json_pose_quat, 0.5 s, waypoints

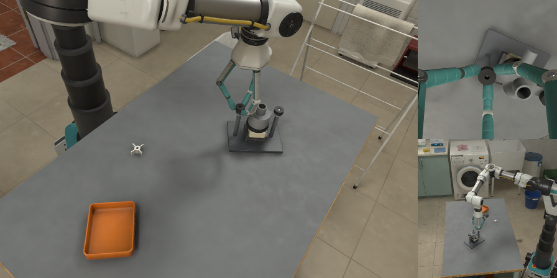R 384 -533 121, 0 0 -100, 89 -45 0, 20, tips 0 -17 199, 14 7 199, -13 9 199. Base. Camera 64 -1062 706, 27 59 -76, 94 -34 7
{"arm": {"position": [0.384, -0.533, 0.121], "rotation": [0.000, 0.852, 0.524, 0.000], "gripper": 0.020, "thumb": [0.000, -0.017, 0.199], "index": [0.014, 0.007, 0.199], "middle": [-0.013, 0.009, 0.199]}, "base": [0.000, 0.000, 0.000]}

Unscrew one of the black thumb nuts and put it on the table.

{"arm": {"position": [0.383, -0.534, 0.124], "rotation": [0.000, 0.748, 0.664, 0.000], "gripper": 0.004, "thumb": [0.000, -0.010, 0.197], "index": [0.004, 0.002, 0.196], "middle": [-0.004, 0.001, 0.195]}}
